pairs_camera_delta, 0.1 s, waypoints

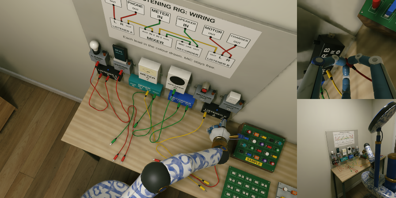R 352 133 1217, 26 -37 89, -27 86 43, 8, tips 0 -10 132, 12 5 134, -12 6 134. Base. Camera 1282, 1 -38 -93

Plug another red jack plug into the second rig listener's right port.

position x=+2 y=-6 z=+4 rotation rx=+5.1 ry=+2.0 rz=+0.5 grip=-4 thumb thumb_x=+0 thumb_y=+0 thumb_z=+0 index index_x=-3 index_y=-1 index_z=-2 middle middle_x=+4 middle_y=-2 middle_z=-2 | base forward=+0 left=+0 turn_left=+0.0
